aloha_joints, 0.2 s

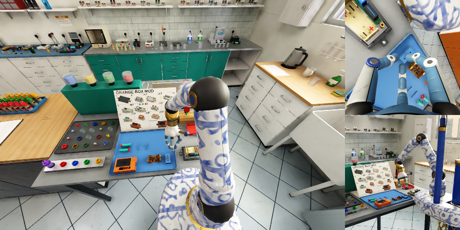R joints -9 27 7 115 6 65 -100, 343 112 85, -47 2 -88, -33 92 20, 18, tips 0 -17 147, 15 9 146, -15 8 146. Torso joints 593. Base. Camera 19 144 717, 68 -6 -73, -9 -100 0
[-0.156, 0.472, 0.127, 2.000, 0.104, 1.139, -1.747, 0.13, 0.000, -0.017, 0.147, 0.015, 0.009, 0.146, -0.015, 0.008, 0.146, 0.593, 0.000, 0.000, 0.000]

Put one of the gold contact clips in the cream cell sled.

[-0.173, 0.611, 0.172, 1.878, 0.109, 1.264, -1.803, 0.12, 0.000, -0.018, 0.147, 0.015, 0.009, 0.146, -0.015, 0.008, 0.146, 0.593, 0.000, 0.000, 0.000]
